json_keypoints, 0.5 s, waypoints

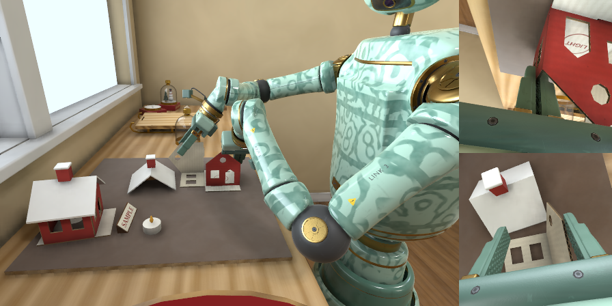R 601 -76 105, 61 10 -79, 15 -99 -1, 68. L 432 -60 76, 9 -61 -79, 99 15 0, 3. Base. Camera 445 644 382, 2 -93 -38, -100 -3 3
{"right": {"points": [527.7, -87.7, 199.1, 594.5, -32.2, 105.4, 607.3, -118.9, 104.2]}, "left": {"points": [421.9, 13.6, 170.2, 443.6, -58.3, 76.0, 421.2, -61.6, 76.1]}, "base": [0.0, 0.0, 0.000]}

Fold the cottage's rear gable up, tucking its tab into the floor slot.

{"right": {"points": [544.0, -90.9, 177.1, 615.1, -66.7, 82.4, 619.2, -94.3, 82.5]}, "left": {"points": [422.6, 12.8, 166.4, 444.5, -58.5, 71.6, 420.5, -61.9, 71.7]}, "base": [0.0, -0.2, 0.000]}
